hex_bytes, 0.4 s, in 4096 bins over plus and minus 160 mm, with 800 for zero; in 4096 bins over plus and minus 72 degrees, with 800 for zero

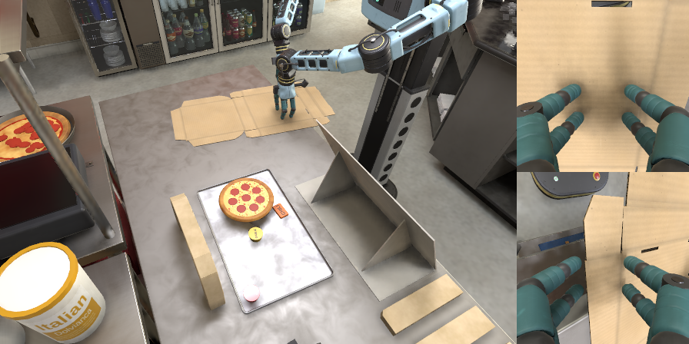R 130 801 1288, 14 87 -47, 24 -49 -84, 45, tips 19 -31 131, 19 31 131, -19 31 131, -19 -31 131. L 108 790 1072, 1 100 0, 28 0 -96, 47, tips 19 31 131, 19 -32 131, -19 -31 131, -19 31 131. Base. Camera 811, 0 73 68, 100 0 0

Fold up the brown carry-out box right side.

8049766E97FD8027FF97D80080080080080080080080080080080580C80980083380080080094A800800800800800800800800800800800800800800800
